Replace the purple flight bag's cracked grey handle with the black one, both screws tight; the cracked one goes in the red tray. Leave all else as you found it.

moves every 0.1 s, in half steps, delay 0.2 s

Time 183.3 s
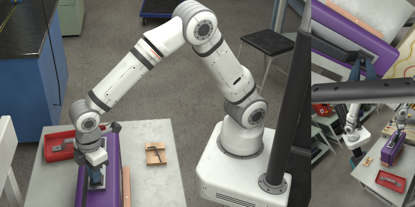C536 R454707444500600500568500427012e525601478

R505498496500408500500
R506498498500408500500
R507500500500408500500
R504500502500428500487
R502500499500462500500
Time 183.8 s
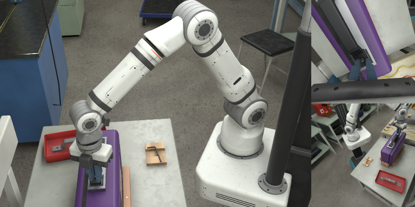C536 R455707443500600500599500487012e526600478

R500500500
R500500500
hold
hold
hold
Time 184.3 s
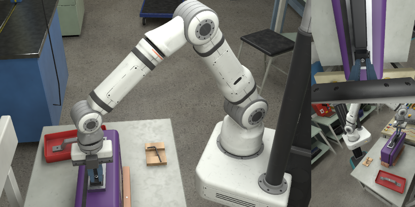C536 R455707443500600500599500512012e526600478

hold
hold
hold
R498500501500536500500
R496500501500574500500
R496500501500592500500
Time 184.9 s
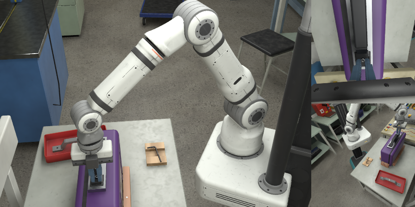C536 R455707443500600500600500504009e526600478

R496500501500590500500
R498500501500568500500
R498500501500546500500
R500500500500534500500
R500500500500532500500
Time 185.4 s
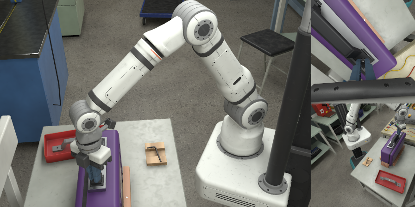C536 R454707443500600500581500442008e525601478

R500500500500530500500
R500500500500528500500
R500500500500518500500
hold
hold
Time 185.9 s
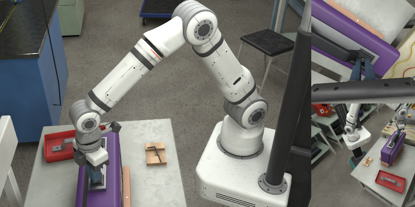C536 R454707444499600500565500424008e525601478

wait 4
R500500500500500500510
R500500500500500500504
R500500500500498500500
R501500502500466500500
R504500499500426500500
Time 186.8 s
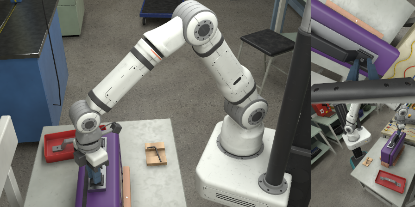C536 R454707443500600500565500424012e525601478

R505498496500400500500
R506498498500392500500
R506500498500392500500
R507500500500392500500
R506500501500392500500
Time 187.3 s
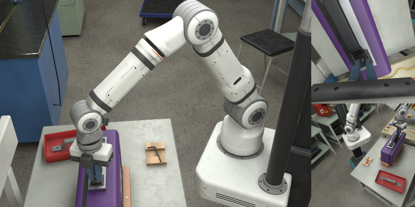C536 R455707443500600500600500505012e526600478

R505500504500392500500
R506500505500392500500
R505498504500394500488
R502498503500426500500
R501500502500468500500
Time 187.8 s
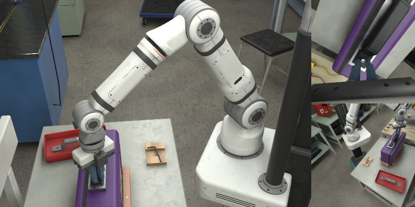C536 R456707444500600500561500579011e527600479

hold
hold
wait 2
R499500498500542500500
R496500498500586500500
R495500496500608500500
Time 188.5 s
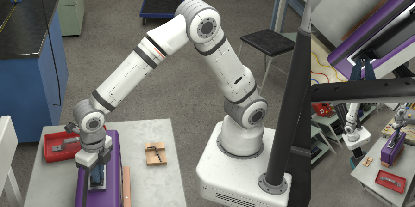C536 R456707444500600500558500582009e527600479

R495500496500604500500
R496500498500580500500
R497500500500554500500
R498500501500540500500
R500500500500536500500
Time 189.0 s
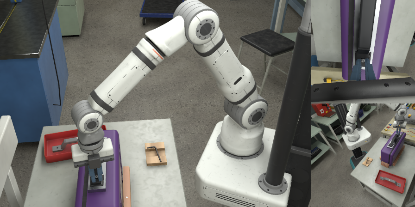C536 R455707443500600500598500519008e526600478

R500500500500536500500
R500500500500540500500
R500500500500486500500
hold
hold
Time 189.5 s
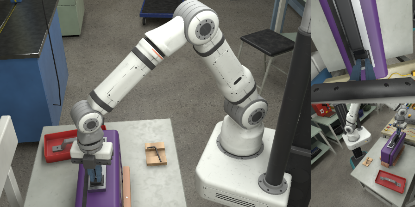C536 R455707443499600500600501497009e526600478

hold
R500500500500500500500
R500500500500500500510
R500500500500500500505
hold
hold
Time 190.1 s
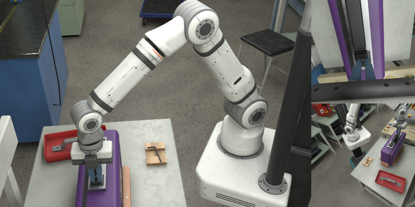C536 R455707443500600500600500506018e526600478

hold
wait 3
R501488502
R499474506500500500503
R496456521500504500500
R492448539500506500500
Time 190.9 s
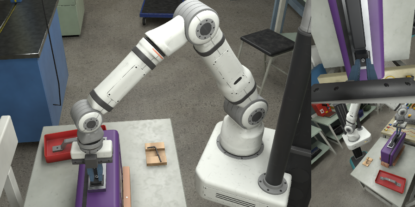C536 R455705443500600500600500506013e527600479

R486454568500510500500
R481468595500514500500
R478484613500514500500
R477494618500514500500
R477504618500516500500
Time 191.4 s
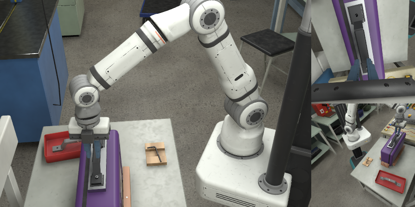C536 R451695466500600499600500495016e531596488

R477510618500516500500
R478520617502516499500
R477526615503514500500
R476532614503514500500
R478534613501516502500
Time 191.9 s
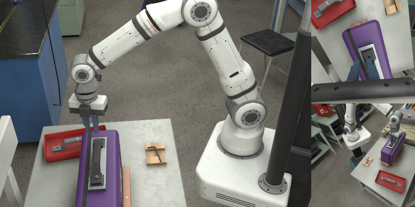C536 R445699496500600500598500481016e527597499

R480544609500516500500
R482552602500516500500
R483570591502514499500
R486582581503514500500
R486592574501514502500
